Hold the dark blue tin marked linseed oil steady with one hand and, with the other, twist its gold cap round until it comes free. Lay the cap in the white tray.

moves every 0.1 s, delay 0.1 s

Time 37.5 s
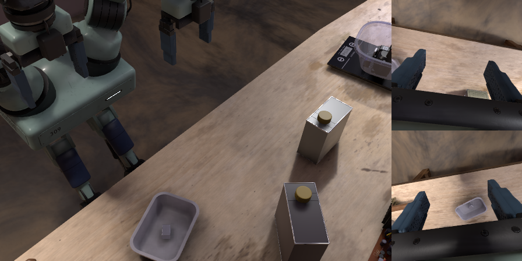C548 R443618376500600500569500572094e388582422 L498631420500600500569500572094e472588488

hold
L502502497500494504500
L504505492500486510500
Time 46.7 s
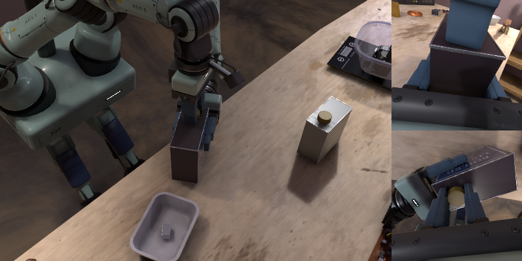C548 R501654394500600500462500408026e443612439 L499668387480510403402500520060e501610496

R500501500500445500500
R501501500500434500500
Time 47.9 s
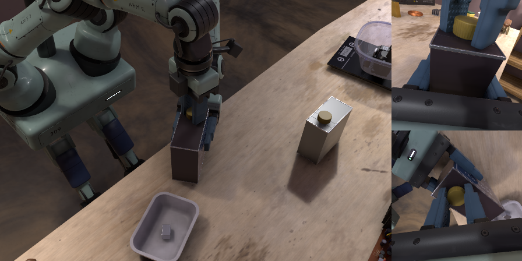C548 R501654394500600500570500429026e441609437 L499668387480510403402500520060e501610496

R500501500500434500500
R500501500500435500500
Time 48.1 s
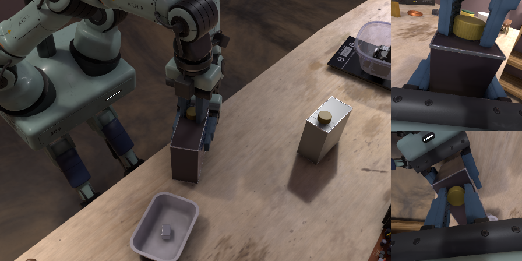C548 R501654395500600500593500463026e440608436 L499668387480510403402500520060e501610496

R501501500500435500500e496497493
R501501500500435500500
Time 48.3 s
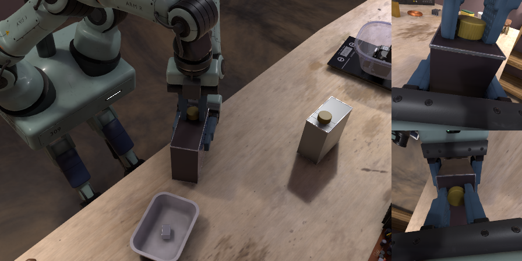C548 R501654395500600500600500503026e439607435 L499668387480510403402500520060e501610496

R501502500500434500500
R501502500500434500500
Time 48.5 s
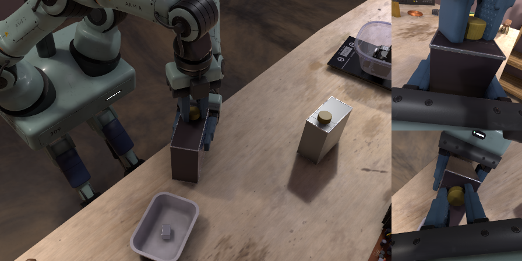C548 R501654395500600500590500543026e438606433 L499668387480510403402500520060e501610497

R501502500500434500500
R501502500500435500500e496497493
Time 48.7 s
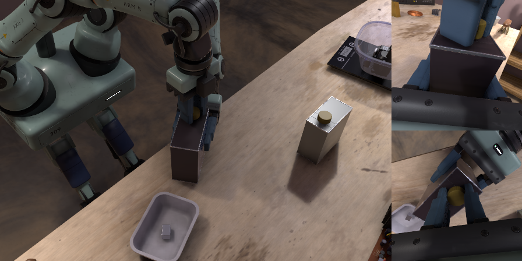C548 R501653395500600500566500575026e437605432 L499668387480510403402500520060e501610497

R501502500500435500500
R501502500500434500500
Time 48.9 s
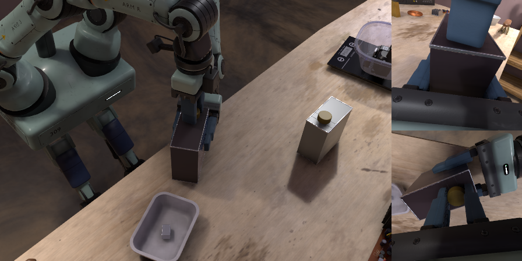C548 R501653394500600500520500598026e436604430 L499668387480510403402500520060e501610497

R501502500500434500500
R501503500500434500500
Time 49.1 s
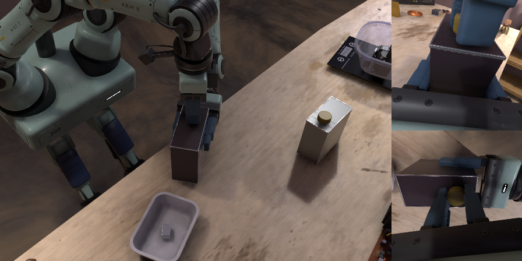C548 R501653394500600500489500599026e435604429 L499668387480510403402500520060e501610497

R501503500500435500500e497498494
R501503500500435500500
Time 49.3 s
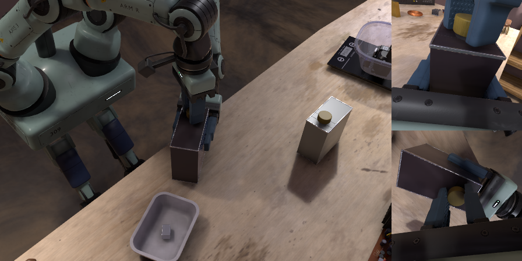C548 R501653394500600500450500587026e434604427 L499668387480510403402500520060e501610497

R501503500500435500500
R501503500501434500500
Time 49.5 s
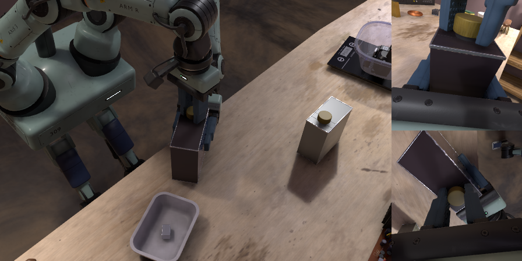C548 R501653394500600500420500560026e434603426 L499668387480511403402500520060e501610496

R501503500500434500500
R501503500500434500500
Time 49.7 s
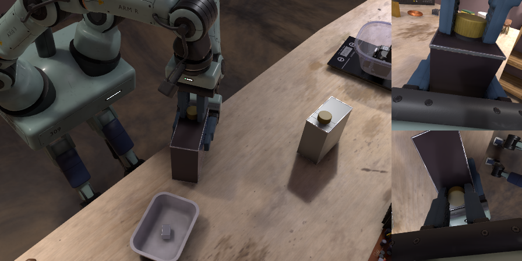C548 R501653394500600500403500523026e433603424 L499668387480511403402500520060e501609496

R501503500500435500500e497499494
R501503500500438500500
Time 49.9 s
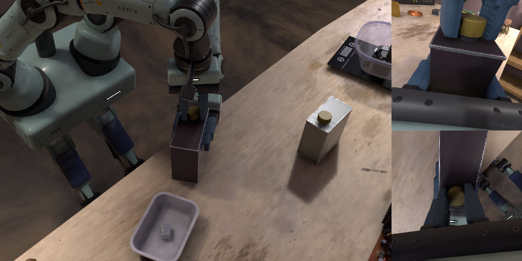C548 R501653394500600500402500481026e432603422 L499668387480511403402500520060e501610496

R500499500500457500500
R500495500
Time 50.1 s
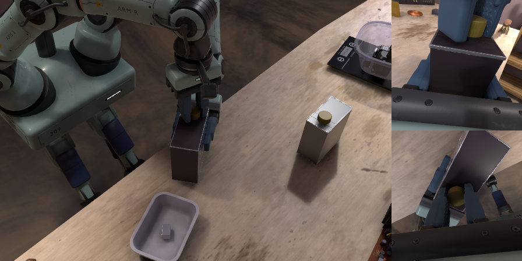C548 R501653394500600500416500446026e432603421 L499668387480511403402500520060e501609496

R500494500
hold
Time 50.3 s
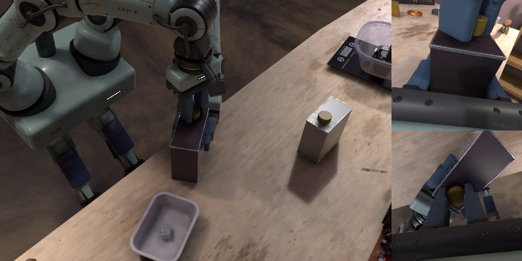C548 R501652394500600500421500438026e431603421 L499668386480511403402500521060e501609496

hold
hold
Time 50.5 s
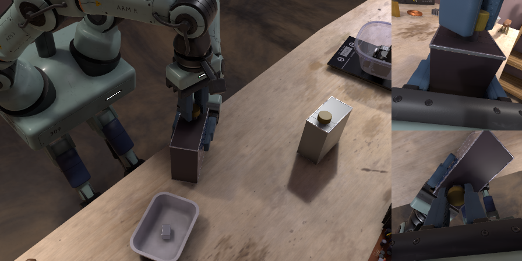C548 R501652394500600500421500438026e432603421 L499668386480511403402500521060e501609496

R499488496501503500500
R497479488501507499500
R493482470501518498500
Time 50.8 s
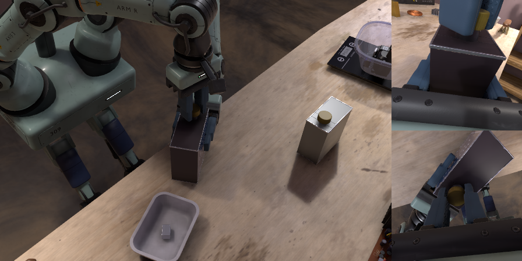C548 R501651394500600500421500439026e432603420 L499668386480511403402500521060e501609496

R490494453501528498500
R487505443501536497500
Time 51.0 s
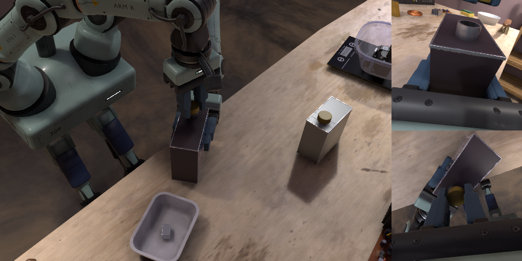C548 R500646390501600501416501446026e432605418 L499668387480511403402500521060e501609496

R487511441501538497500
R487519444500538496500
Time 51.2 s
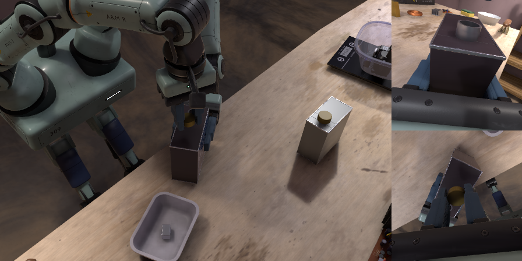C548 R498647380503600501406503465026e432607414 L499668386480511403402500520060e501609496

R489528447500536496500
R490536451500534496500
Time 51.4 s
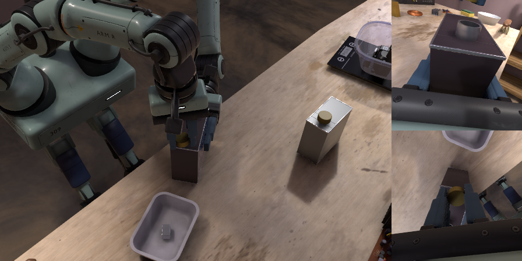C548 R495651367506600500400506495026e431610407 L499668386480511403402500520060e501609496

R490539456500531497500
R492535465499526498500e500508491
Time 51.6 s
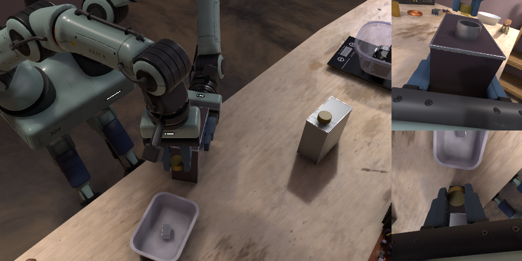C548 R493656360508600499401508511026e430611405 L499668387480511403402500520060e501609496

R494527474499519498500
R498515486499511499500
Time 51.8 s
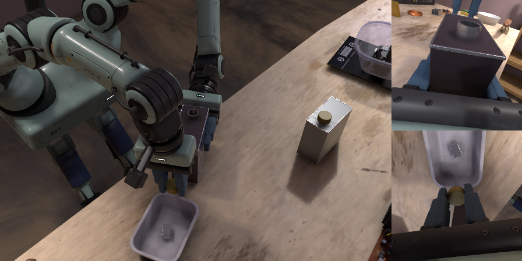C548 R492663353509600498405509529026e430612403 L499668386480511403402500520060e501609496

hold
R500501499
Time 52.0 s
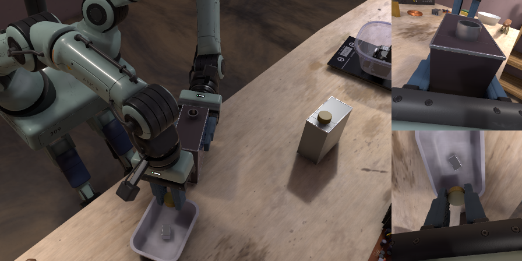C548 R491667349510599496408510538026e430614402 L499668386480511403402500520060e501609496

hold
hold
R500509500
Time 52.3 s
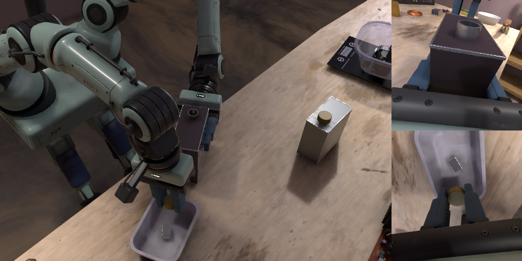C548 R491667349509599496408510538026e430613402 L499668386480511403402500520060e501609496

R501519500
R501527500
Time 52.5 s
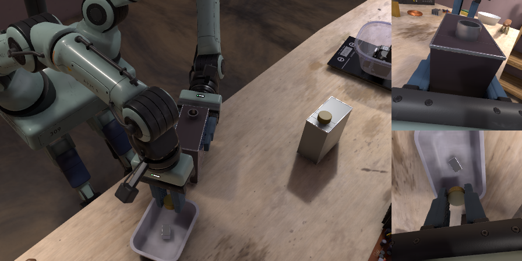C548 R491667349509599496408510538026e430613402 L499668386480511403402500520060e501609496

R501528499
R501525499
